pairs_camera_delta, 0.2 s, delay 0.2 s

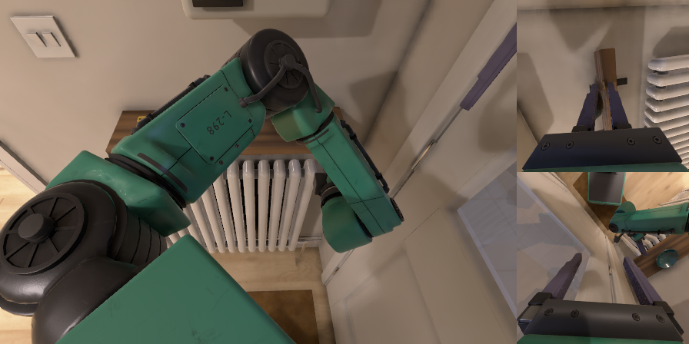R 273 -59 277, 0 61 79, -73 -55 42, 80. L 161 -51 630, 5 -66 75, -1 75 66, 18. Camera 1476, 0 -61 -80

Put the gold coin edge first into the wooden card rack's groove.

R: position x=+0 y=+0 z=+0 rotation rx=+0.1 ry=+0.0 rz=+0.0 | L: position x=+0 y=-5 z=+4 rotation rx=-0.1 ry=+0.0 rz=+0.0
